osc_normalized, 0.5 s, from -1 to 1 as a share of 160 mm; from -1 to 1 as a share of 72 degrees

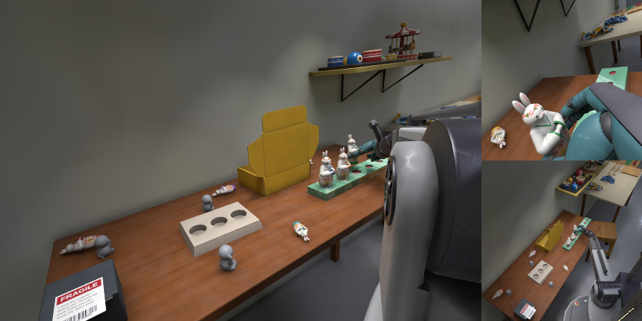R 333 -724 91, 84 -13 -53, -16 -99 -2, 40, tips 15 15 122, 24 70 123, 7 71 123, -8 29 65, -17 31 57. Base. Camera 118 225 415, 60 -73 -33, -79 -61 -10

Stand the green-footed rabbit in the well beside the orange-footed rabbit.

[-0.101, 0.082, -0.089, -0.018, -0.081, -0.088, 0.45, 0.000, 0.000, 0.000, 0.000, 0.000, 0.000, 0.000, 0.000, 0.000, 0.000, 0.000, 0.000, 0.000, 0.000, 0.000, 0.000, 0.000, 0.000]
